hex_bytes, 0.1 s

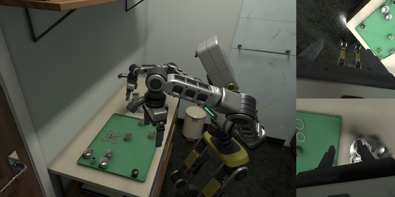R -112 714 1194, -24 97 -2, -7 0 100, 58. L 37 466 540, 0 100 0, -33 0 95, 110. Base. Camera 869, 2 52 86, 100 -5 0

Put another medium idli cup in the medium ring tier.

88E6F28458188497B37AA800800800800800800000800800800
